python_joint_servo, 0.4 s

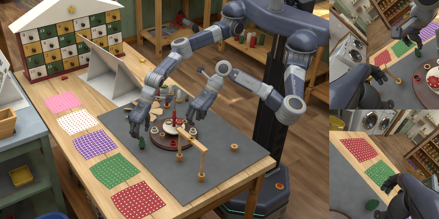R joints 1 79 -76 30 66 -51 12, 735 -26 104, -1 1 -100, 95 31 0, 47, tips 15 16 125, 24 78 125, 7 78 125, -10 40 66, -22 39 60. L joints 34 78 -74 99 44 -90 63, 556 126 201, 4 -1 -100, -99 -12 -4, 44, tips 15 -17 124, 24 -77 125, 6 -76 126, -10 -40 66, -22 -39 59. Torso joints 562. Base. Camera 1349 1079 1166, -44 -67 -60, -83 55 0
right.servo_j([0.023, 1.379, -1.320, 0.525, 1.144, -0.889, 0.213])
right.gripper.move(0.047)
right.move_thumb(0.015, 0.016, 0.125)
right.move_index(0.024, 0.078, 0.125)
right.move_middle(0.007, 0.078, 0.125)
right.move_ring(-0.010, 0.040, 0.066)
right.move_little(-0.022, 0.039, 0.060)
left.servo_j([0.591, 1.355, -1.294, 1.726, 0.766, -1.572, 1.104])
left.gripper.move(0.044)
left.move_thumb(0.015, -0.017, 0.124)
left.move_index(0.024, -0.077, 0.125)
left.move_middle(0.006, -0.076, 0.126)
left.move_ring(-0.010, -0.040, 0.066)
left.move_little(-0.022, -0.039, 0.059)
torso.move(0.562)
base.move(0.000, 0.000, 0.000)

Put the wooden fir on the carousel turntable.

right.servo_j([0.026, 1.378, -1.321, 0.530, 1.142, -0.887, 0.216])
right.move_index(0.024, 0.079, 0.125)
right.move_ring(-0.010, 0.041, 0.066)
right.move_little(-0.021, 0.039, 0.060)
left.servo_j([0.711, 1.412, -1.208, 1.516, 0.924, -1.439, 0.754])
left.move_index(0.024, -0.076, 0.125)
